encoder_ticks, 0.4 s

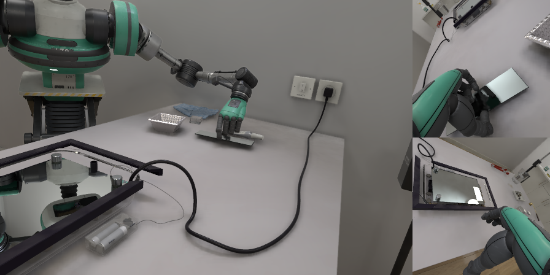R joints 115 62 -85 125 -110 83 -116, 505 -171 208, 0 0 -100, 100 0 0, 96, tips 15 -12 123, 21 106 124, 4 106 125, -13 107 122, -28 104 102. L joints 5 60 19 90 93 -78 -57, 463 460 10, 0 -5 -100, -68 73 -3, 27, tips 17 -18 107, 16 -77 108, 6 -44 69, -10 -40 61, -21 -40 55. Torso joints 160. Camera 1226 3 304, -84 44 -32, 42 90 11
3357,2754,1083,3473,799,2990,728,96,15,-12,123,21,106,124,4,106,125,-13,107,122,-28,104,102,2110,2727,2265,3077,3106,1159,1402,27,17,-18,107,16,-77,108,6,-44,69,-10,-40,61,-21,-40,55,160

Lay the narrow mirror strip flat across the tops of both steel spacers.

3357,2754,1083,3474,799,2990,728,96,15,-12,123,21,106,124,4,106,125,-13,107,122,-28,104,102,2115,2745,2285,3092,3118,1136,1427,13,16,-25,105,17,-70,106,6,-44,66,-10,-41,58,-21,-40,53,160
